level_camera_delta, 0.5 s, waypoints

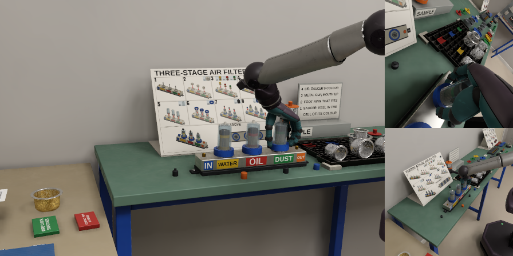R 267 338 1247, -1 100 1, 85 1 52, 49, tips 17 13 125, 23 76 125, 4 78 126, -12 71 121, -27 73 109. Base. Camera 409, 0 23 97, 100 -2 0

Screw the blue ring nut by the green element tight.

R503500498498597499485t500509499i499495499m500496499r500499500l500500500 B500501500
